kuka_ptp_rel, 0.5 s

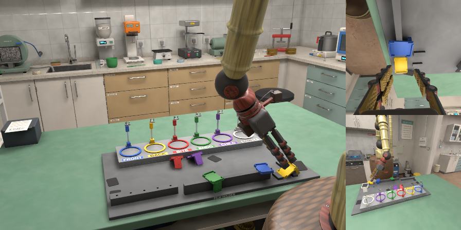R joints 8 9 52 99 -62 41 -31, 432 -219 79, -11 -57 -81, 98 -20 0, 54. Torso joints 357. Base. Camera -114 394 483, 84 -42 -34, -46 -89 -3

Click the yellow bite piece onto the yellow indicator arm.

PTP_REL {A1 0.86, A2 0.46, A3 1.48, A4 -0.49, A5 -2.82, A6 -0.50, A7 1.86}
